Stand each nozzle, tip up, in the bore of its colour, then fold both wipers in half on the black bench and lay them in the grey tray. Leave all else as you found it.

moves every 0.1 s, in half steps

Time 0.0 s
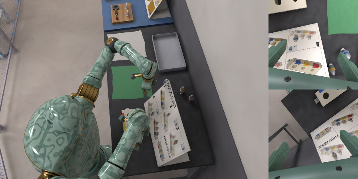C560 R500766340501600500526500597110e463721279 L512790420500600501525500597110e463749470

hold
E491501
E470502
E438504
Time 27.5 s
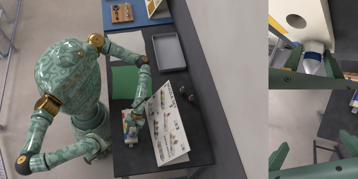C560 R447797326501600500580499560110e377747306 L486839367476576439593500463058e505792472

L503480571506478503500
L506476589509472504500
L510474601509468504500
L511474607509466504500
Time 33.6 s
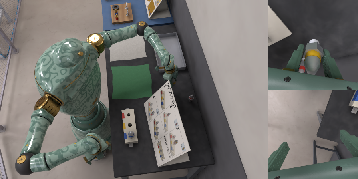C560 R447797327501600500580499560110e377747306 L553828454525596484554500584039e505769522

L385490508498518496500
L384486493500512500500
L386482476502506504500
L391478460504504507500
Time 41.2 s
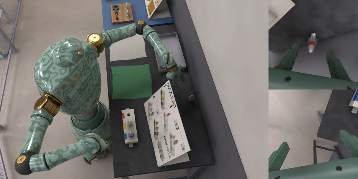C560 R447797326501600500580499560110e377746306 L570820444546581463563500578059e503770525

L579502430495478496500
L548514446498484496500
L522526468499490498500
L505520488
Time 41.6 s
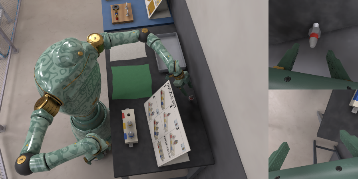C560 R447797326501600500580499560110e377746306 L579823435550580467555500583059e508773511

hold
hold
hold
hold
hold
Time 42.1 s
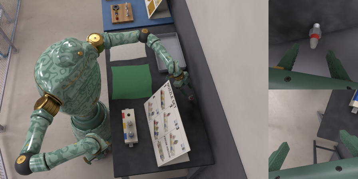C560 R447797326501600500580499560110e377746306 L579824434551580467555500584059e508773510

L504512498
L508526494
L515542490499500498500
L520550487
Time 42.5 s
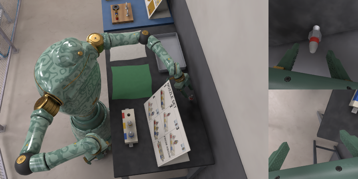C560 R447797326501600500580499560110e377746306 L581829433551579467555500584059e509776508

L521552489
L519546488e503516467
L515538490
L514526493
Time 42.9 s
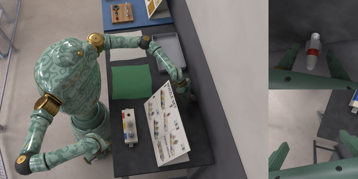C560 R447797326501600500580499560110e377746306 L585839431551579467555500584059e509780501

L507516496
hold
L498500501
L498500501500498500460
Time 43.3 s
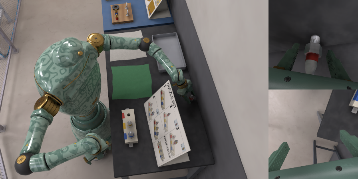C560 R447797326501600500580499560110e377746306 L586842430551579467555500584059e509781499

L498500501500498500460
L500498500500500500460
L500498500500502500490
L500498500500500500490
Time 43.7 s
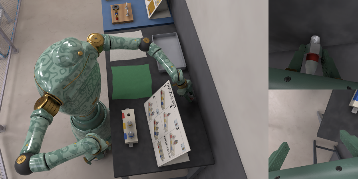C560 R447797326501600500580499560110e377746306 L586842430551579467555500584034e509781499

L498498501500500500490
hold
hold
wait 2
L498480501
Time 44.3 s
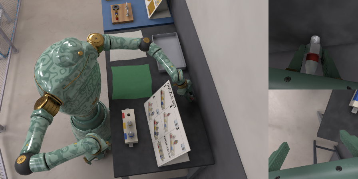C560 R447797326501600500580499560110e377746306 L586842430551579467555500584034e509781499

L494460505
L474444523
L450442542
L429452559
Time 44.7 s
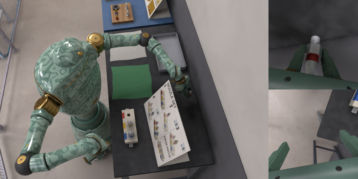C560 R447797326501600500580499560110e377746306 L581833435551579467554500584034e508777508

L417464566
L406472562
L402474553
L395478541
